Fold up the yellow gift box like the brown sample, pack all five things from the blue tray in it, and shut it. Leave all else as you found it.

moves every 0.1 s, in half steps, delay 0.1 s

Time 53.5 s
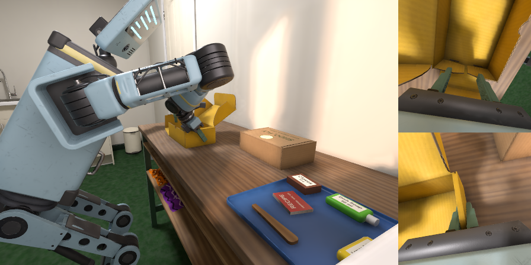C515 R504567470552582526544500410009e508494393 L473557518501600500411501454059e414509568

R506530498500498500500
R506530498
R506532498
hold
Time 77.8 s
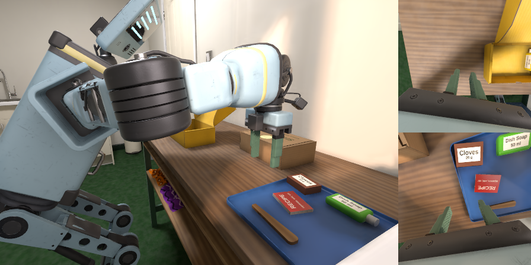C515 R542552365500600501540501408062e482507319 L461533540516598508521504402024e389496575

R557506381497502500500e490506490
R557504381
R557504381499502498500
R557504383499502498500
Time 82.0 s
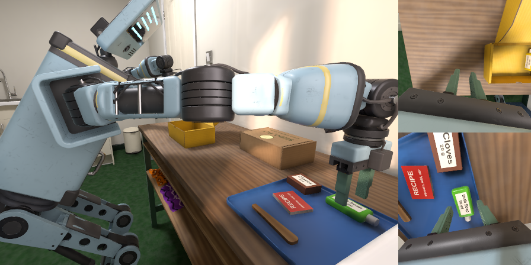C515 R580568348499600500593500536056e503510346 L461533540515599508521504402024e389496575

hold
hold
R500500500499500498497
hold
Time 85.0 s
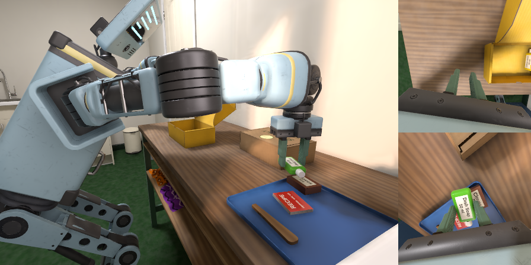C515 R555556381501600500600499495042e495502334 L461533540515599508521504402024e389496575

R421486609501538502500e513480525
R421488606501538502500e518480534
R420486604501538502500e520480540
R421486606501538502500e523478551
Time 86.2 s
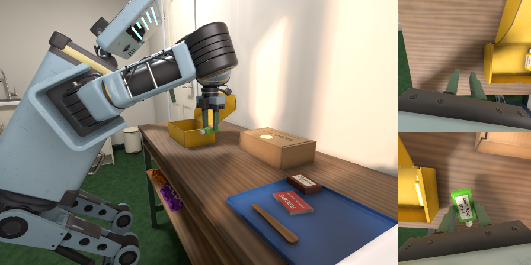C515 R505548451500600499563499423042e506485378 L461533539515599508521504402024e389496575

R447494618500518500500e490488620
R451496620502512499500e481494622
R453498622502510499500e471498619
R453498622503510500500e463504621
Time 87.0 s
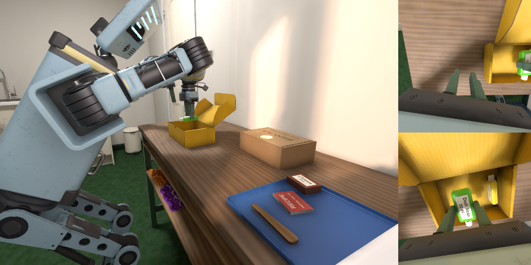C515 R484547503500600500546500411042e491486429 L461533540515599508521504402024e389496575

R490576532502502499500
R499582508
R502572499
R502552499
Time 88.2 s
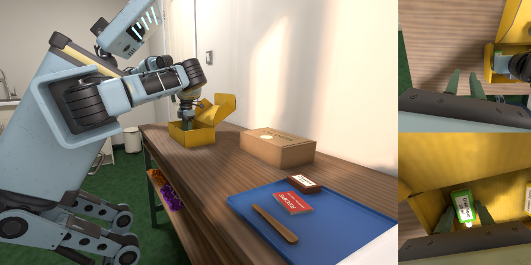C515 R482570509500600500545500410050e491498435 L461533540515599508521504402024e389497575

R493412495
R495394488e497440477
R501404473500500500520e502440467
R520434437500492500500e528454436
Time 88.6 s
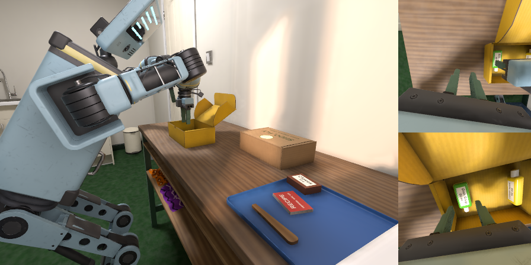C515 R481550506500600500545500411052e491487430 L461533540515599508521504402024e389496575

R541468402500484500500e549470403
R553492382498482501500e555486385
R555504377498482501500e550496378
R555506377498482501500e541500376
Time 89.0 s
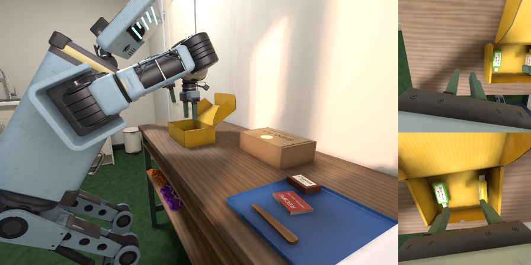C515 R490546482500600500555500417070e501482407 L461533539515599508521504402024e389496575

R555506377498482501500e532508375
R557508378498482501500e524516374
R560508381498480501500e512516376
R568508387500472500500e504522385
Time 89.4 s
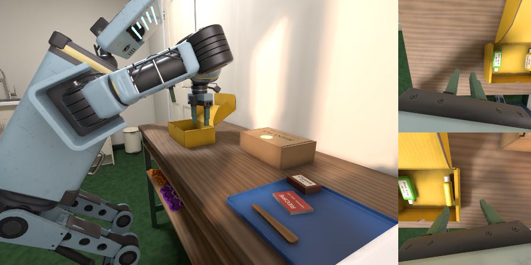C515 R503547456500600500567500425070e506485380 L461533539515599508521504402024e389497575

R576508394500464500500e498528393
R581510397497460500500e492532403
R584510397497460500500e487532412
R585508399500460500500e482528419
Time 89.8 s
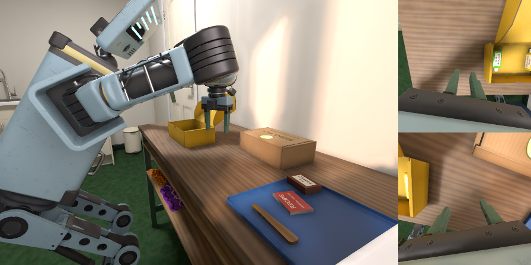C515 R520549433500600500585500447070e505492358 L461533540515599508521504402024e389497575

R584508400500458500500e480526428
R585510399499458498500e479526437
R585510399499458498500e481524448
R585508399500458500500e483522457
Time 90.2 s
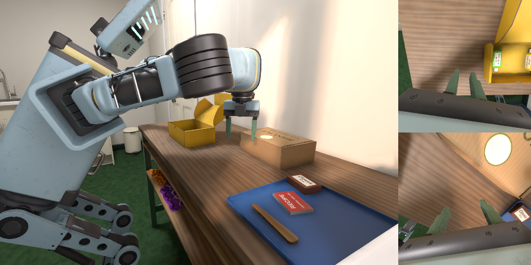C515 R538551410500600500597500475070e500497343 L461533540515599508521504402024e389496575

R585508399499458498500e486520467
R586508400499460498500e489516478
R585510399499460498500e495512488
R585508399499458498500e500508497
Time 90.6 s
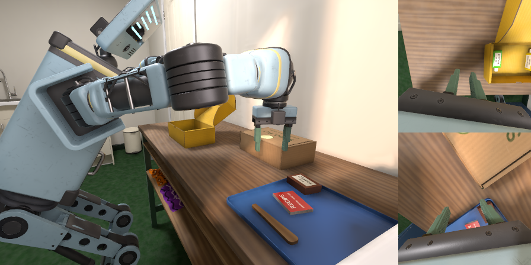C515 R556553388500600500600500505070e498501338 L461533540515599508521504402024e389497575

R580508406499460498500e506506508
R550506444499476498500
R517502483499490498500
hold
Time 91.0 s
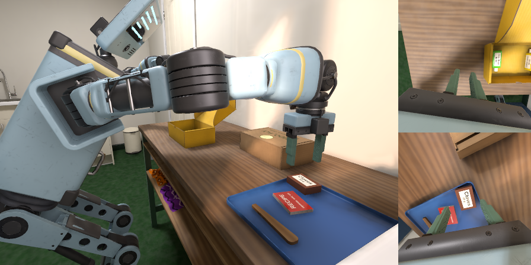C515 R567554374500600500597500524070e499502339 L461533539515599508521504402024e389496575

hold
hold
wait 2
R501500502
hold
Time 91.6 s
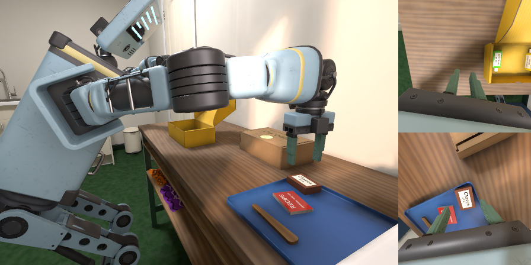C515 R567554375500600500597500524070e499502339 L461533540515599508521504402024e389496575

hold
hold
R506534495500498500497
R510566490501494502496
R508574491
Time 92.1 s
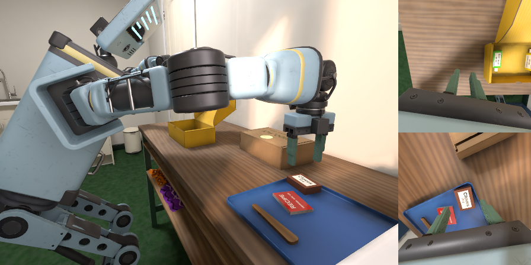C515 R567559374500600500597500525066e499505340 L461533540515598508521504402024e389496575

R505558496500498500497
R500532500
R500510500
hold
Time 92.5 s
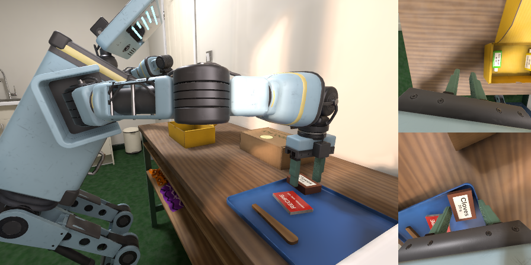C515 R568569373500600500596500527063e500508340 L461533540515599508521504402024e389496575

R500500500500500500497
R500500500500500500496
R500500500500500500497
hold
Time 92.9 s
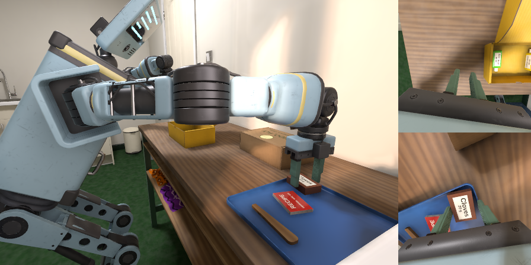C515 R568569373500600500596500527059e500508340 L461533540515599508521504402024e389496575

R500500500500500500497
hold
R500500500500500500497
hold
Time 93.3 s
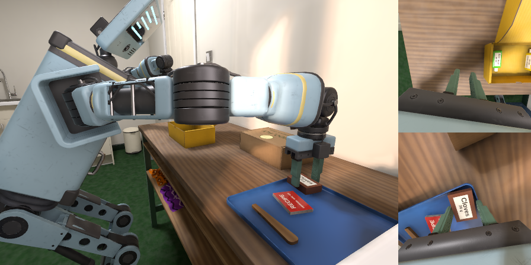C515 R568569373500600500596500527051e500508340 L461533540515599508521504402024e389496575

R500500500500500500497
hold
R500494500
R500464500
R500438500e494474499
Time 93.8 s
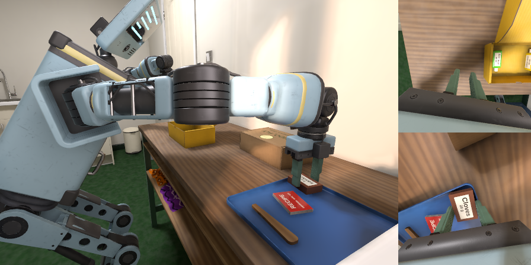C515 R568568373500600500596500527049e500507340 L461533540515599508521504402024e389496575

R500452500
R500482500
R500500500
hold
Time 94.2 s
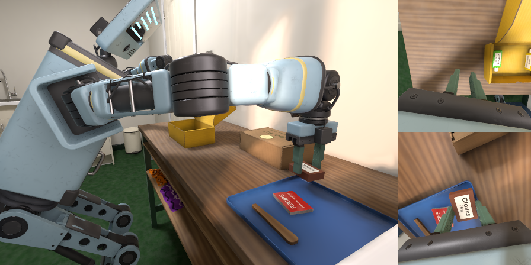C515 R568560373500600500596500527049e499504340 L461533540515599508521504402024e389497575

hold
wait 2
R499500498
hold
hold
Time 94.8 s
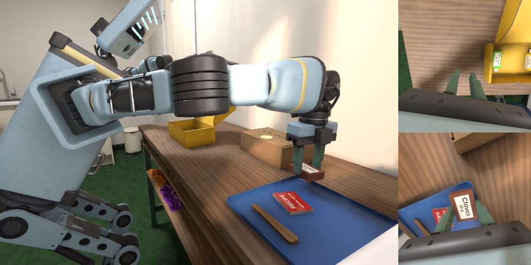C515 R568560373500600500596500527049e499504340 L461533540515599508521504402024e389497575

hold
R466494544500520500500
R431486583500538500500
R416482600499542498500e492482494
R417484597500544500500
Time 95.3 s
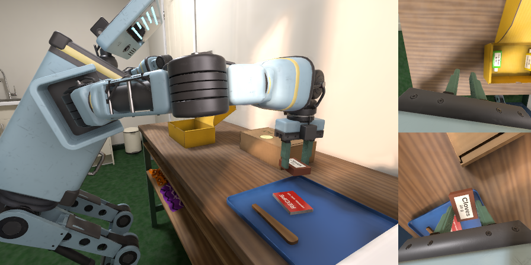C515 R559558385500600500599500510049e498502338 L461533540515599508521504402024e389497575

R416484600501544502500
R416484600501544502500
R418484599500544500500e515478534
R417484597500544500500e516470541
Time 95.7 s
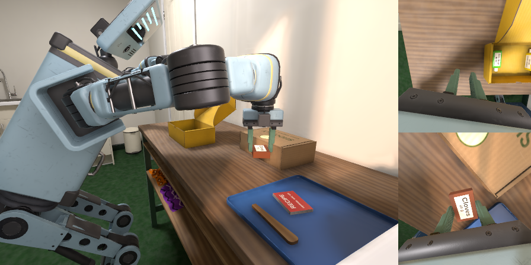C515 R541555406500600500597500477049e500499343 L461533539515599508521504402024e389497575

R418484599501544502500
R417486597501544502500
R418484599500544500500e520474572
R418484599500544500500e516466580
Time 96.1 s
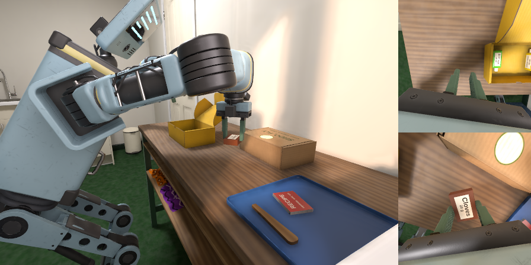C515 R524551428501600500585499447049e505493356 L461533540515599508521504402024e389496575

R418484599501544502500e511464586
R421484599501542502500e508468592
R427486604500538500500e504474603
R434490609500532500500e496474612
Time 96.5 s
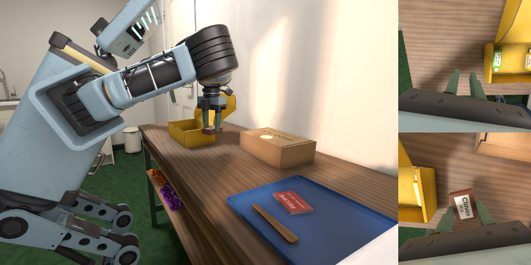C515 R506548450500600499565499424049e507486377 L461533539515599508521504402024e389496575

R443494614501522502500e490482614
R450496616503516500500e483490618
R453500619502516499500e475500621
R455506615500516500500e469506613
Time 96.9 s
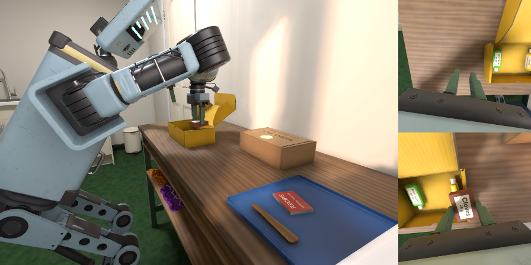C515 R495547475500600500551500414049e503483403 L461533540515599508521504402024e389496575

R464530589501510502500e474516588
R477560557503506500500
R492578525
R499582506
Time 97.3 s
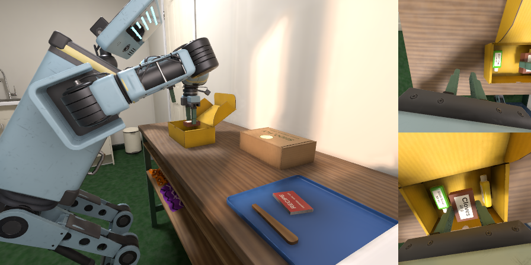C515 R488555492500600500544500410049e500489418 L461533540515599508521504402024e389496575

R502566499
R500548497
R499528498
R500514500500500500509
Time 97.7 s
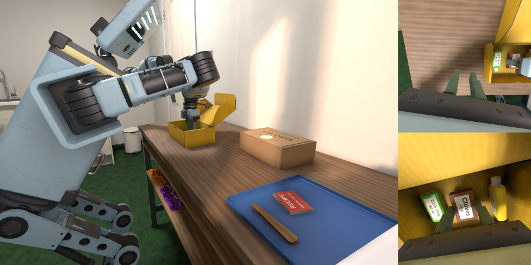C515 R488568492500600500544500410049e501495418 L461533540515599508521504402024e389496575

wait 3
R500500500
hold
hold
R499456498e495472497
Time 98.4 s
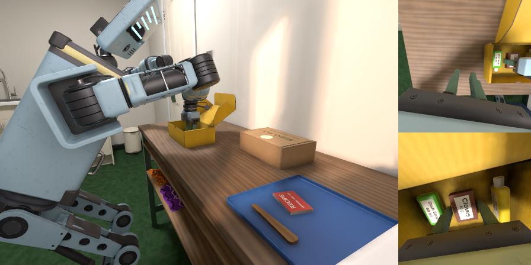C515 R488570492500600500544500410058e501496419 L461533540515599508521504402024e389496575

R500410497e491448486
R503390487e492442478
R508404472500498500517e498450463
R526438434500488500500e515468430
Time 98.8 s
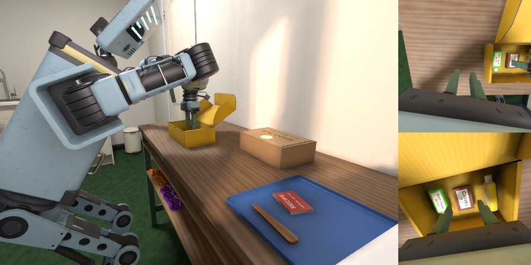C515 R488554491500600500544500410058e500487416 L461533540515599508521504402024e389496575

R543476395498478501500e532488394
R552498374498474501500e533504377
R554504373500474500500e525512373
R553508376500474500500e515518374
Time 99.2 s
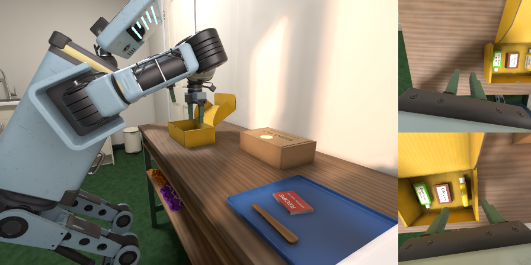C515 R497546467500600500558500419075e506484388 L461533539515599508521504402024e389497575

R556508379498472501500e505520377
R560510378498468501500e496526382
R561510380500466500500e487532381
R561508380499464498500e478530388
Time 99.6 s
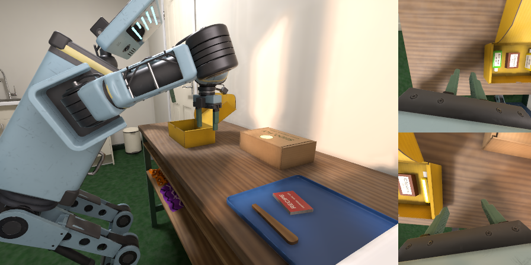C515 R509548441500600501575501434075e505490361 L461533540516598508521504402024e389496575

R561508380499464498500e470532395
R563508381498464501500e465530404
R563510381498464501500
R563508381499464498500
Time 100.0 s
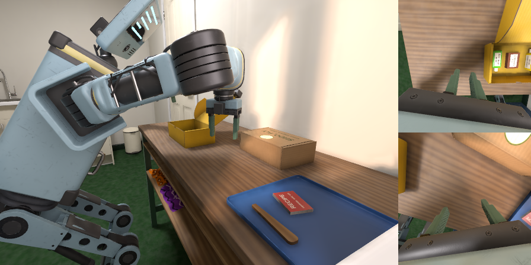C515 R521550417500600501588501453075e500495344 L461533540516598508521504402024e389496575

R563508381499464498500
R563508381499462498500
R563508381499462498500e465522454
R564508383500464500500e471516464
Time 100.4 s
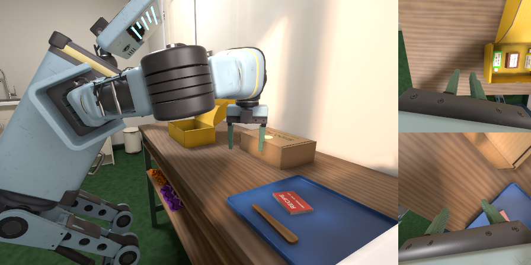C515 R536552388500600500598500482075e489504326 L461533540515599508521504402024e389496575

R566508381500464500500e476512473
R564508380499462498500
R559506389499466498500
R537504431499478498500
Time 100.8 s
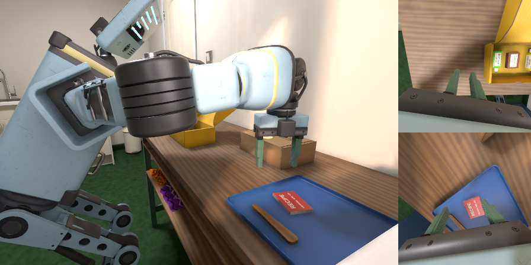C515 R549554362500600501600500509075e484507321 L461533540515599508521504402024e389496575

R514502476
R503498500
hold
hold
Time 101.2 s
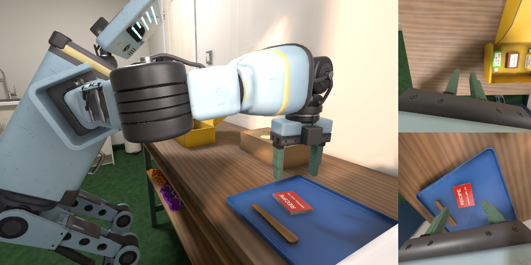C515 R552554356500600500599500516075e484507321 L461533540515599508521504402024e389496575

hold
R501500502
R503500503
hold
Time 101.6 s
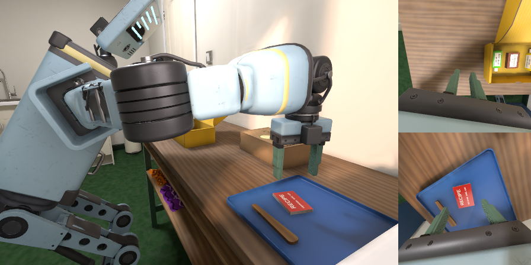C515 R552554356500600500599500516075e484507321 L461533540515599508521504402024e389496575

hold
hold
R500540500500500500497
R502578499
R502584496
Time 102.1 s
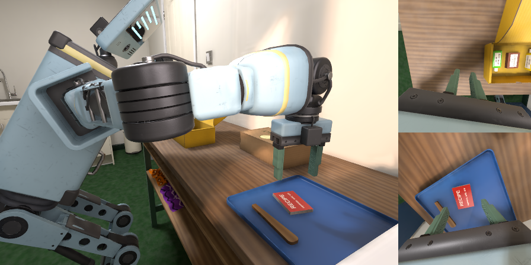C515 R552560356500600500599500515072e484509321 L461533540515599508521504402024e389496575

R502566499500502500497
R500538500
R498512501500500500500
hold
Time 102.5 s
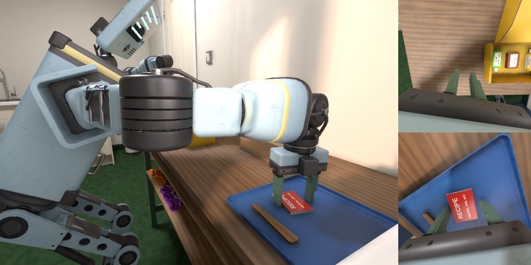C515 R553572356500600500599500515069e485511321 L461533540515599508521504402024e389496575

R500500500500500500497
hold
R500500500500500500497
hold
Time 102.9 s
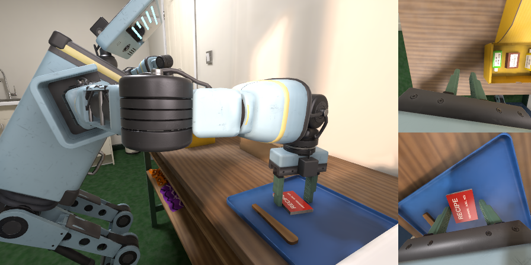C515 R553572356500600500599500515063e485511321 L461533540515599508521504402024e389496575

R500498500500500500497
hold
R500500500500500500497
hold
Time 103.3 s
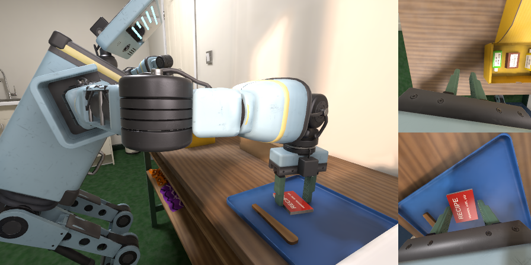C515 R553571356500600500599500515057e485511321 L461533540515599508521504402024e389496575

R500500500500500500497
hold
R500500500500500500497
hold
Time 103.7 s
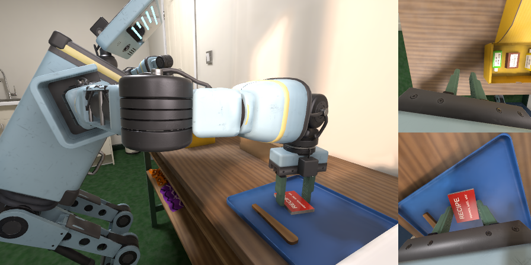C515 R553571356500600500599500515055e485511321 L461533540515599508521504402024e389496575

R500494500
R500466500e499486498 Le502500499
R500440500
R500452500
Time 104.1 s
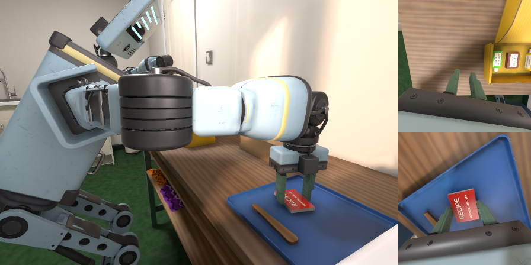C515 R553567356500600500599500515055e484509321 L461533539515599508521504402024e389496575

R500482500
hold
hold
hold
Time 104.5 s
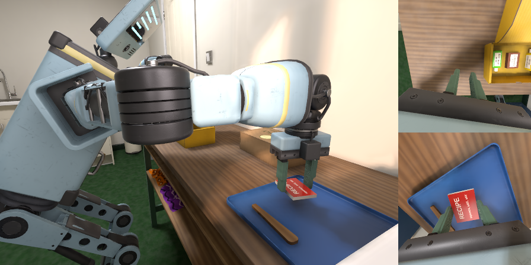C515 R553562356500600500599500515055e485508321 L461533540515599508521504402024e389496575

hold
hold
R499502498
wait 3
R475492549500516500500
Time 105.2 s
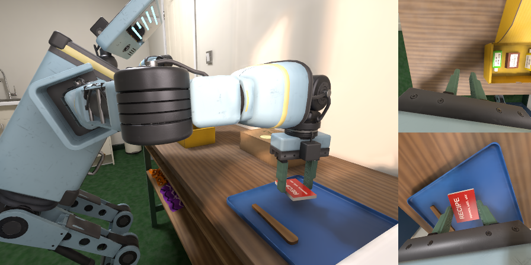C515 R552563356500600500599500515055e484508321 L461533540515599508521504402024e389496575

R449484596500532500500
R439480618500536500500
R439482618501538502500e520478525
R439482615501538502500
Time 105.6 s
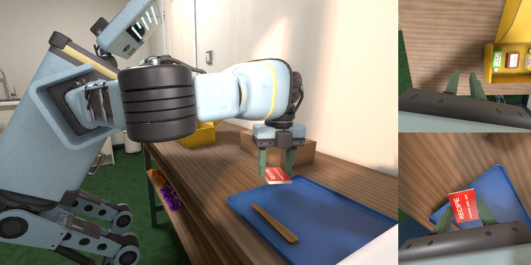C515 R543559376500600500600500493055e487506324 L461533540515599508521504402024e389497575

R439480615500538500500
R438482616500538500500
R439482618501538502500
R440482616501538502500e540466568
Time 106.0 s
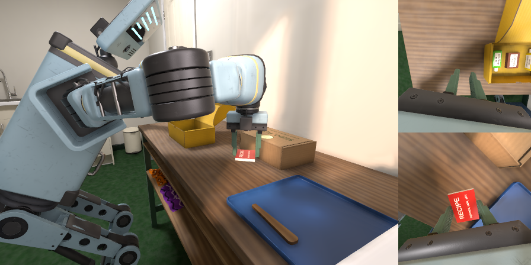C515 R530555400500600499594499465055e495501335 L461533540515599508521504402024e389497575

R439484615500538500500e539460579
R439482615500538500500e537466586
R439482615501540502500e532464595
R439482615503540500500
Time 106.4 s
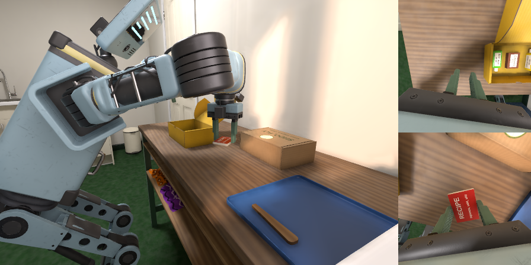C515 R517552426500600499580500440055e504493354 L461533540515599508521504402024e389496575

R441482614502538499500
R442484615500536500500e513470614
R446486617500532500500e504472618
R449490617500524500500e495478620
